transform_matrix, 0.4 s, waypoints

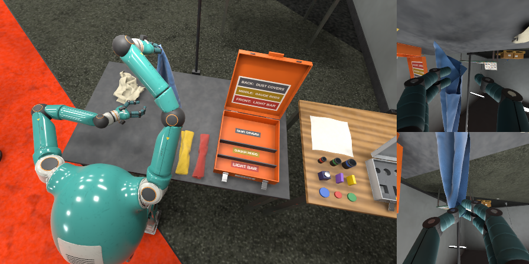R 650 -127 480, 76 -20 -62, 25 97 0, 0, tips 0 -4 145, 12 5 147, -12 5 148. L 554 -14 137, 75 -58 -31, 61 79 0, 43, tips 0 31 145, 12 -30 146, -12 -30 146. Base. Camera -64 -411 1124, 46 4 -89, 17 -98 5
right matrix: -0.604 0.252 0.756 0.650 0.158 0.968 -0.196 -0.127 -0.781 0.002 -0.624 0.480; gripper: 0.000; thumb: 0.000 -0.004 0.145; index: 0.012 0.005 0.147; middle: -0.012 0.005 0.148
left matrix: -0.246 0.609 0.754 0.554 0.190 0.793 -0.579 -0.014 -0.950 0.000 -0.311 0.137; gripper: 0.043; thumb: 0.000 0.031 0.145; index: 0.012 -0.030 0.146; middle: -0.012 -0.030 0.146
base: 0.000 0.000 0.000

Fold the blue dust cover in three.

right matrix: -0.603 0.252 0.757 0.650 0.158 0.968 -0.196 -0.127 -0.782 0.001 -0.624 0.480; thumb: 0.000 0.009 0.139; index: 0.012 -0.005 0.142; middle: -0.012 -0.009 0.142
left gripper: 0.044; index: 0.012 -0.031 0.146
